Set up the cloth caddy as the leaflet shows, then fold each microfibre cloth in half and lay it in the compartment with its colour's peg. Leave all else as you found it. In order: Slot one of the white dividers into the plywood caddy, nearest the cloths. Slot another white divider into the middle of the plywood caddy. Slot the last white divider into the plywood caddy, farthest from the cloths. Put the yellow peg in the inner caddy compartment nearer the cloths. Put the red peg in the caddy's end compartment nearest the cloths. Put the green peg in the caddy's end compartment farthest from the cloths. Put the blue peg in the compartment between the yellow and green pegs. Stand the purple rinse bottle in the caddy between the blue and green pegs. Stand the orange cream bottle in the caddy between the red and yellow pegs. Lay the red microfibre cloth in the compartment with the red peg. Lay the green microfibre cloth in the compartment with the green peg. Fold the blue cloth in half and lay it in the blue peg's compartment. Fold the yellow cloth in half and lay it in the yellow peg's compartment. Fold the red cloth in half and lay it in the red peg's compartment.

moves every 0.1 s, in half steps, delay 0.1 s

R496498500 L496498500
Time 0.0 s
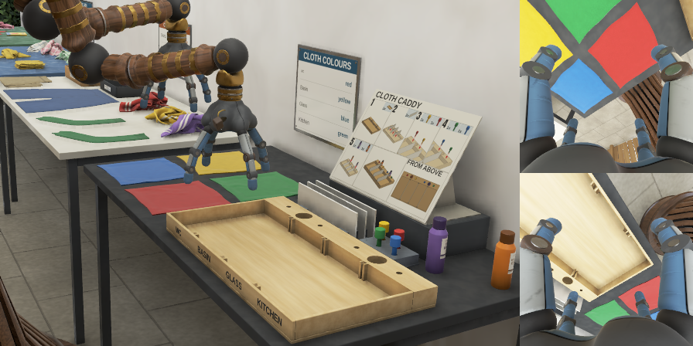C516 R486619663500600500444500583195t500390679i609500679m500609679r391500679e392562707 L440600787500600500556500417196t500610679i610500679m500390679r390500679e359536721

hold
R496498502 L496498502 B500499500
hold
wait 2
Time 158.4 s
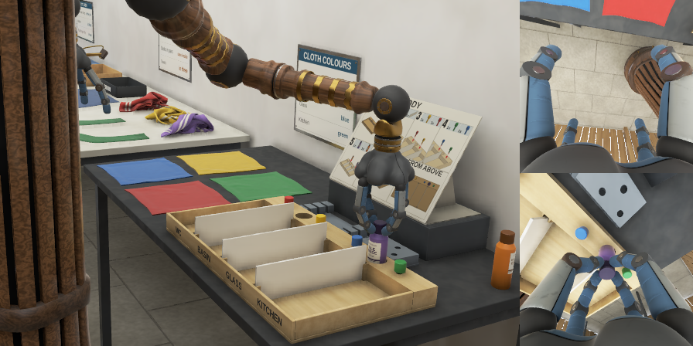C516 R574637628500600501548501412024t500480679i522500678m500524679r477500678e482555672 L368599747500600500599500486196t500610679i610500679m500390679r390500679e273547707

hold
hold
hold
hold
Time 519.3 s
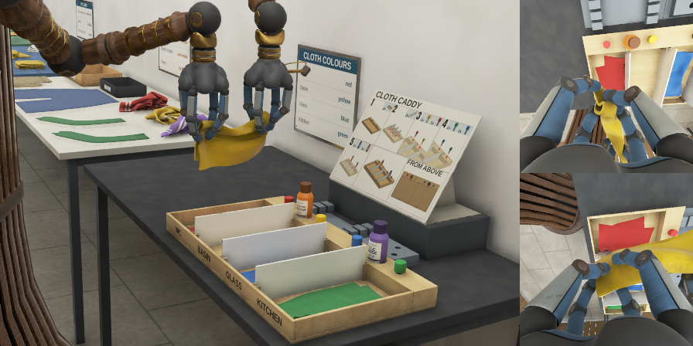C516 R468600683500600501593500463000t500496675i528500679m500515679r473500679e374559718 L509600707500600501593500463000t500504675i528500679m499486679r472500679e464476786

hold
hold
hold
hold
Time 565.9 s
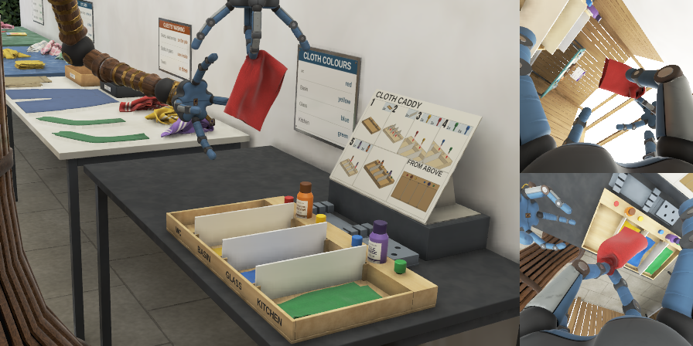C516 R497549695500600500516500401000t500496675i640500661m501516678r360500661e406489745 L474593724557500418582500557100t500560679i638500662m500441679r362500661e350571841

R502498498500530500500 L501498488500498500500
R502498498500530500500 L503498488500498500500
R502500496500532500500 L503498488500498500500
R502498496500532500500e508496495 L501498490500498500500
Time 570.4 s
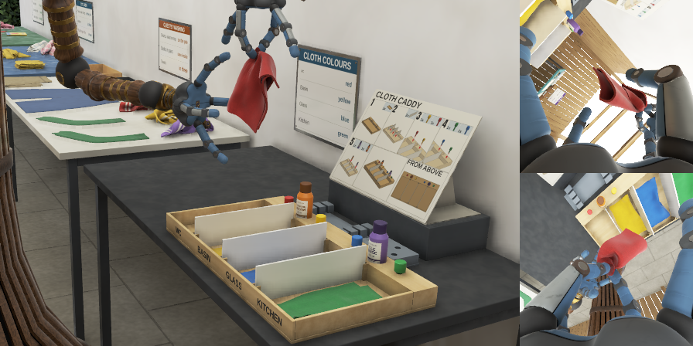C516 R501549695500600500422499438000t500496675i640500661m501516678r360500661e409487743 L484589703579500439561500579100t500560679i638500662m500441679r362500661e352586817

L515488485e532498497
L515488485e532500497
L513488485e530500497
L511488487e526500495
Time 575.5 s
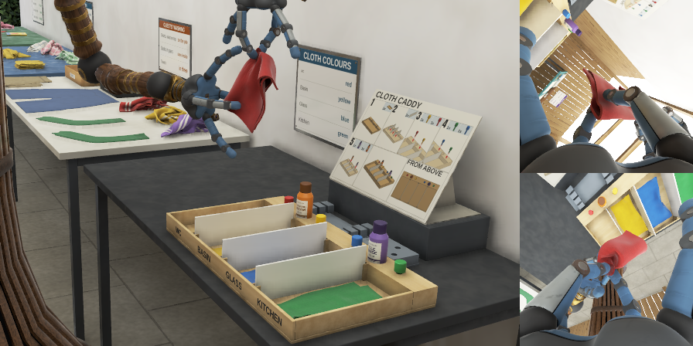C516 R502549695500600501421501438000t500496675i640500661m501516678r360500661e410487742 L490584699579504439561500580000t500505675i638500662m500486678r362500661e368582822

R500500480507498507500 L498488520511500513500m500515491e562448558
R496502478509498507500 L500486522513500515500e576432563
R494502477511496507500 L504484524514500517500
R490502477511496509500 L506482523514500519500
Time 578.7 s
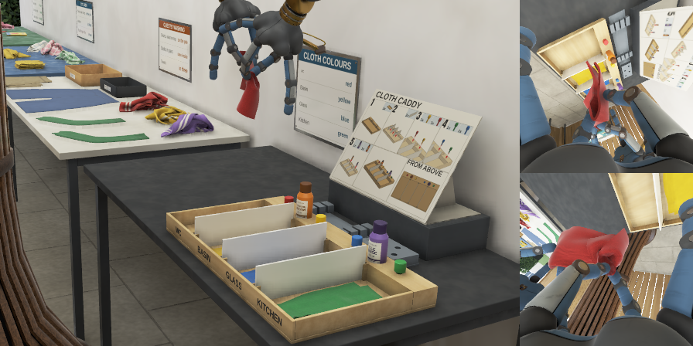C516 R498561685454579541434500425000t500497675i640500661m501516678r360500661e444468703 L497561720534591475560500580000t500505675i638500662m500486678r362500661e442474835

hold
Rt500492502m499506500
Rt500492500
hold
Rt500492500m500506500
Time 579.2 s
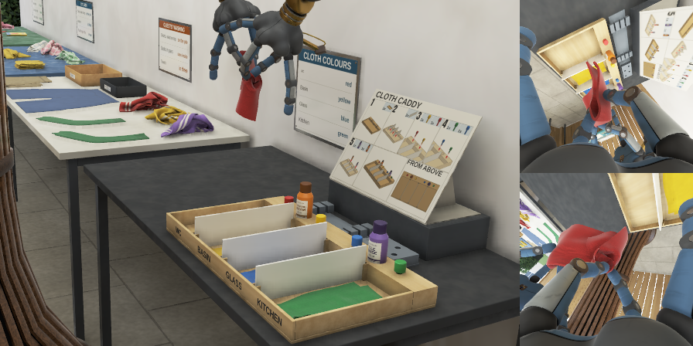C516 R498561685454579541434500425008t500492675i640500661m500519678r360500661e444468703 L497561720534591475560500580000t500505675i638500662m500486678r362500661e442475835

Rt500491501m500506500
Rt500491500m500506500
Rt500491500m500506500
Rt500491500m500506500
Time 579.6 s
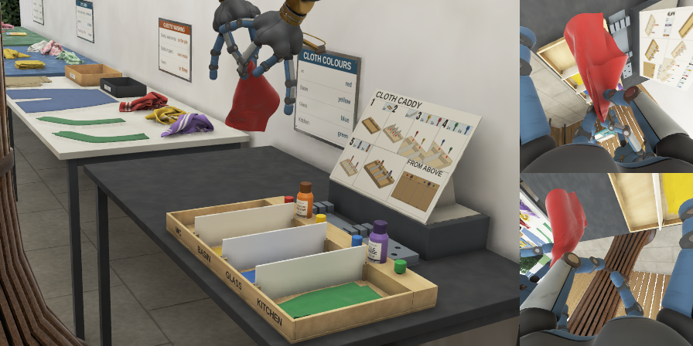C516 R498561685454579541434500425025t500482676i640500661m500526678r360500661e444468703 L497561720534591475560500580000t500505675i638500662m500486678r362500661e442475835

Rt500489501m500506500
Rt500488501m500506499
Rt500487502m500506499
Rt500486502m500506500
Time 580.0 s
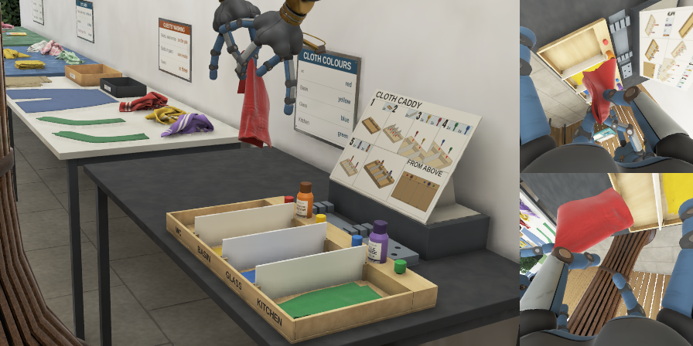C516 R498561685454579541434500425043t500469676i640500661m500532678r360500661e444468703 L497561720534591475560500580000t500505675i638500662m500486678r362500661e442475835

Rt500485502m500508501
Rt500485501m500509501
Rt500485501m500509501
Rt500489501m500509501
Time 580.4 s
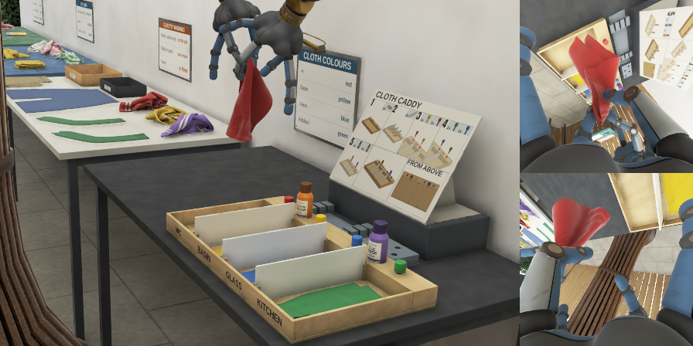C516 R498561685454579541434500425069t500451678i640500661m500540678r360500661e444468703 L497561720534591475560500580000t500505675i638500662m500486678r362500661e442475835

Rm500509501
Rm500509501
Rt500499500m500509501
Rm500509500
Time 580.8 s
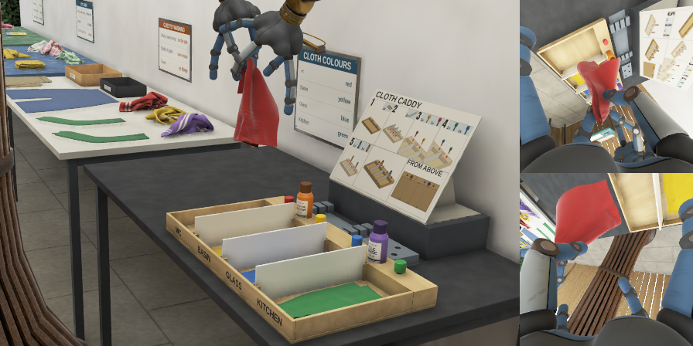C516 R498561685454579541434500425090t500441679i640500661m500551679r360500661e444468703 L497561720534591475560500580000t500505675i638500662m500486678r362500661e442475835

hold
hold
hold
hold
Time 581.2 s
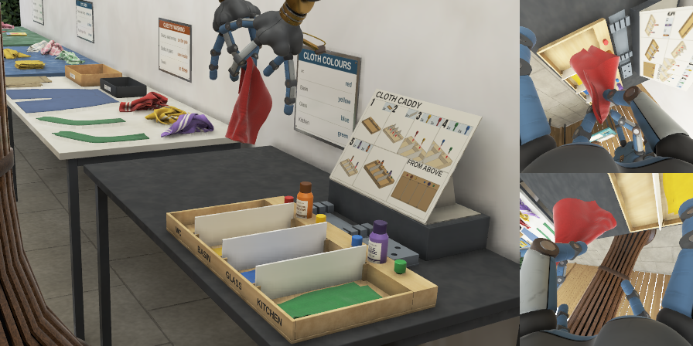C516 R498561685454579541434500425099t500440679i640500661m500559679r360500661e444468703 L497561720534591475560500580000t500505675i638500662m500486678r362500661e442475835

hold
hold
hold
hold
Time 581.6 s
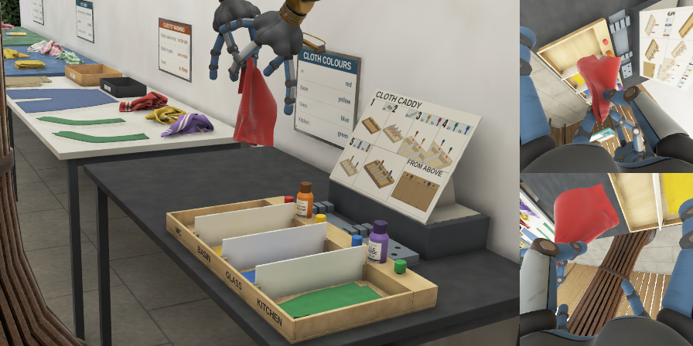C516 R498561685454579541434500425100t500440679i640500661m500560679r360500661e444468703 L497561720534591475560500580000t500505675i638500662m500486678r362500661e442475835

hold
hold
hold
hold
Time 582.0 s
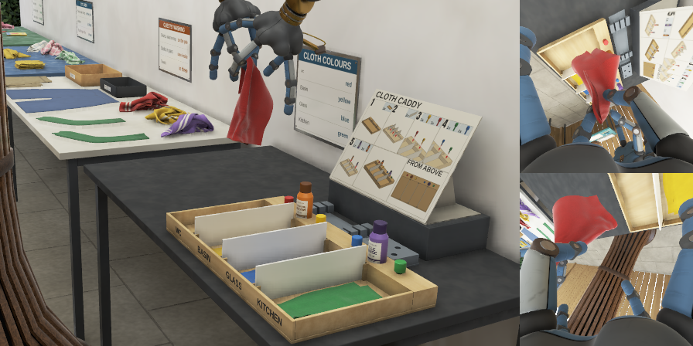C516 R498561685454579541434500425100t500440679i640500661m500560679r360500661e444468703 L497561720534591475560500580000t500505675i638500662m500486678r362500661e442475835

hold
hold
hold
hold
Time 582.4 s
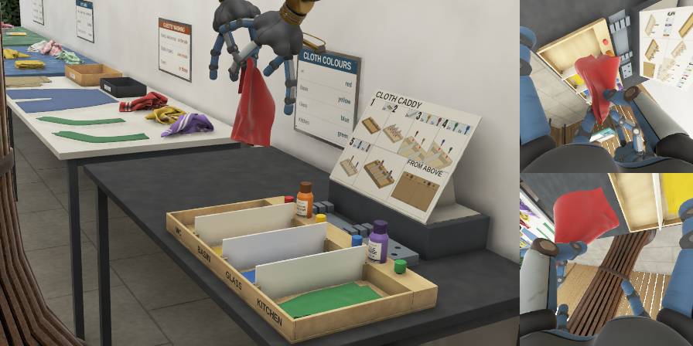C516 R498561685454579541434500425100t500440679i640500661m500560679r360500661e444468703 L497561720534591475560500580000t500505675i638500662m500486678r362500661e442475835

hold
hold
hold
hold
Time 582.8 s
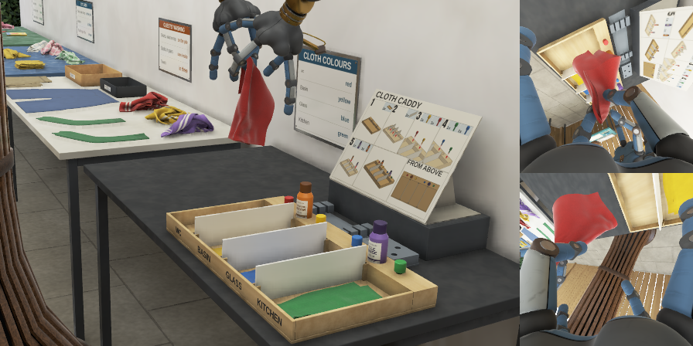C516 R498561685454579541434500425100t500440679i640500661m500560679r360500661e444468703 L497561720534591475560500580000t500505675i638500662m500486678r362500661e442475835

hold
hold
hold
hold
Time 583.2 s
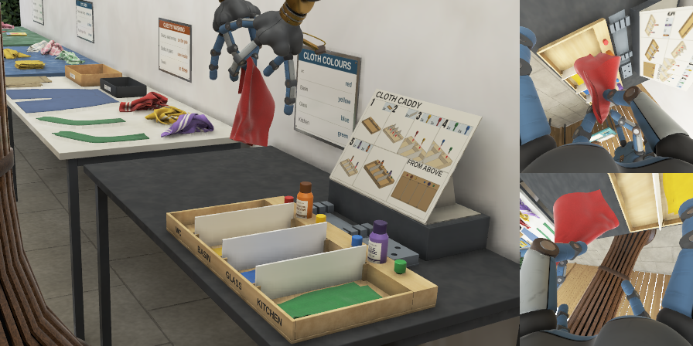C516 R498561685454579541434500425100t500440679i640500661m500560679r360500661e444468703 L497561720534591475560500580000t500505675i638500662m500486678r362500661e442475835

hold
hold
hold
hold
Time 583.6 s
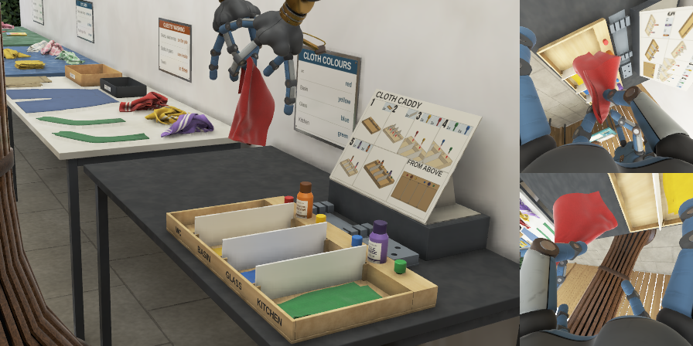C516 R498561685454579541434500425100t500440679i640500661m500560679r360500661e444468703 L497561720534591475560500580000t500505675i638500662m500486678r362500661e442475835

hold
hold
hold
hold
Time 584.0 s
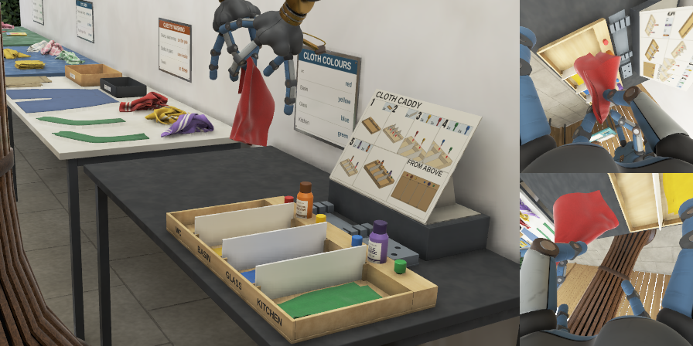C516 R498561685454579541434500425100t500440679i640500661m500560679r360500661e444468703 L497561720534591475560500580000t500505675i638500662m500486678r362500661e442475835

hold
hold
hold
hold
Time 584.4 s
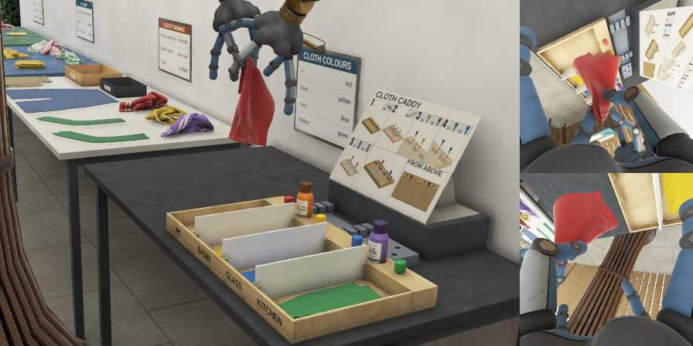C516 R498561685454579541434500425100t500440679i640500661m500560679r360500661e444468703 L497561720534591475560500580000t500505675i638500662m500486678r362500661e442475835

hold
hold
hold
hold
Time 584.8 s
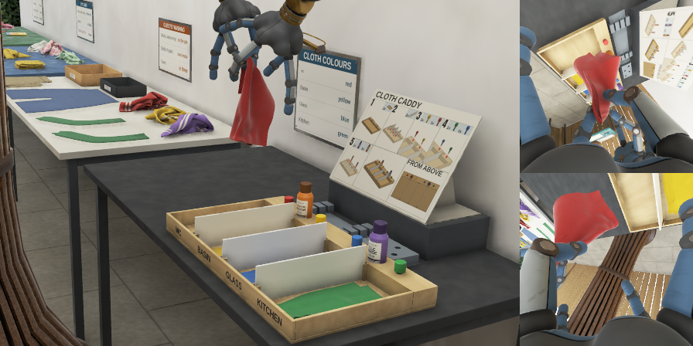C516 R498561685454579541434500425100t500440679i640500661m500560679r360500661e444468703 L497561720534591475560500580000t500505675i638500662m500486678r362500661e442475835

hold
R495500494500498498500
R495500490497494494500
R494500484495490490500 L498498498500502500500
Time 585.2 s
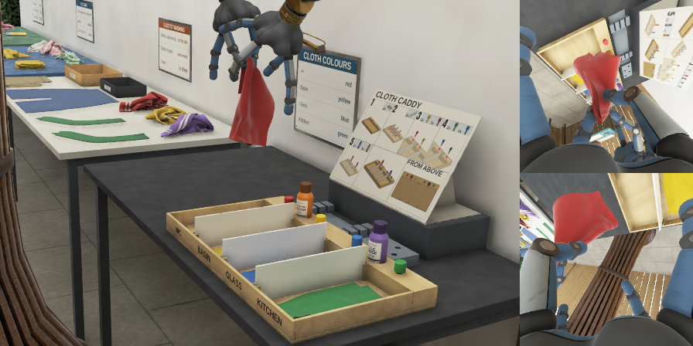C516 R498561685454579541434500425100t500440679i640500661m500560679r360500661e444468703 L497561720534591475560500580000t500505675i638500662m500486678r362500661e442475835

R492500481493488487500 L500496500
R490500477490484483500 L500496500500502500500
R487500473490480481500 L500496500
R487502471490480479500 L500494500500502500500
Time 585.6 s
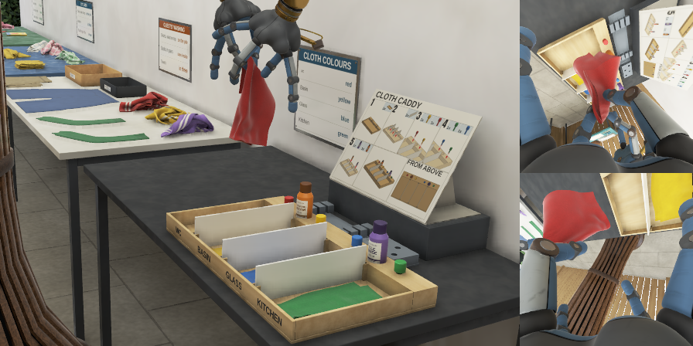C516 R498562681459585532442503419100t500440679i640500661m500560679r360500661e440467708 L497561720533591474561500579000t500505675i638500662m500486678r362500661e441474835

R489502469490480479500e481496528 L500494498
R489502471488480481500e480494526 L502496498500502500500
R489504473488480481500 L502496498
R488504475490480479500 L500496500500502500500
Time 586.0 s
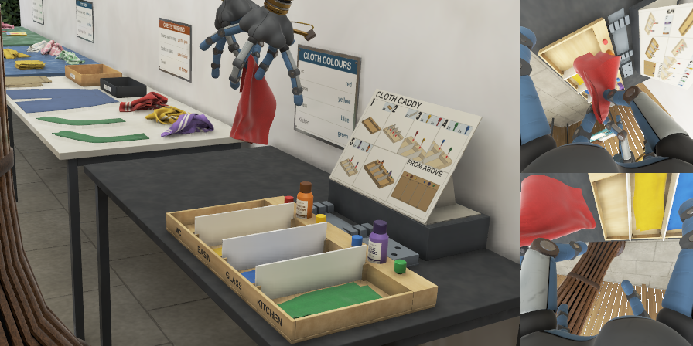C516 R496563674469593520456504410100t500440679i640500661m500560679r360500661e435464716 L498560721533591474562500578000t500505675i638500662m500486678r362500661e441474835

R486506477490480479500 L500496500
R486508481488480481500 L500496500500502498500
R485510485488480481500 L500494498
R485510489492480479500 L500496498502502500500
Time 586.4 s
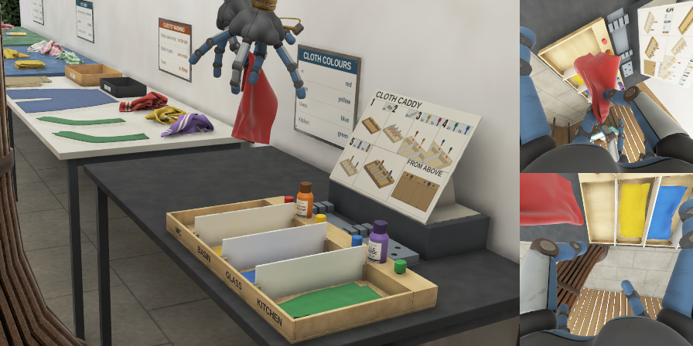C516 R494565669482598508471503404100t500440679i640500661m500560679r360500661e428463724 L499560721533591473564500577000t500505675i638500662m500486678r362500661e441474836

R485510489496482478500e472496527 L502496498
R485510489500484476500e476488520 L502496498500502500500
R485510491502484476500e479488516 L500496498
R484512498504482476500e481488514 L500496500500502500500
